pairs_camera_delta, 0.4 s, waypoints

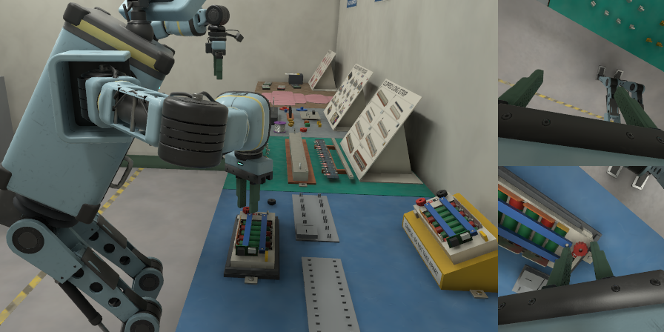R -3 91 985, -2 95 32, -69 -25 68, 29. L -116 -344 1577, -2 95 32, 16 32 -93, 110. Base. Camera 1257, 2 -95 -32

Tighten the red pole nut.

R: position x=+0 y=+1 z=+0 rotation rx=-0.4 ry=+16.6 rz=+5.7 grip=-15 | L: position x=+0 y=+0 z=+0 | base forward=+0 left=+0 turn_left=+0.0
